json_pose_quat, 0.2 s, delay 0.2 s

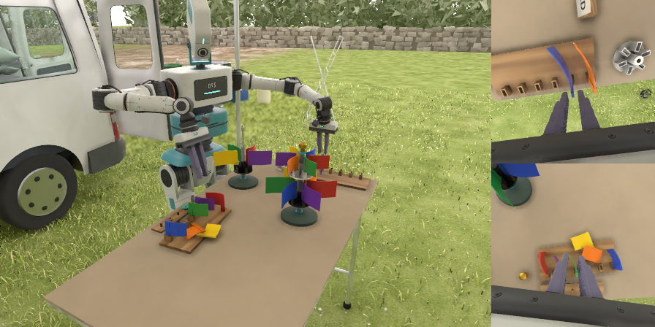R 487 -349 998, 29 2 -96, 8 -100 0, 20. L 539 383 906, -7 19 -98, -96 -26 2, 20. Base. Camera 1439 -1085 1527, -65 66 -38, 71 70 -1
{"right": {"position": [0.487, -0.349, 0.998], "rotation": [0.006, -0.988, -0.040, -0.149], "gripper": 0.020}, "left": {"position": [0.539, 0.383, 0.906], "rotation": [0.056, -0.790, 0.605, 0.087], "gripper": 0.020}, "base": [0.000, 0.000, 0.000]}

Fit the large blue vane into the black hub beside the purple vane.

{"left": {"position": [0.540, 0.382, 0.880], "rotation": [0.056, -0.791, 0.603, 0.087]}}
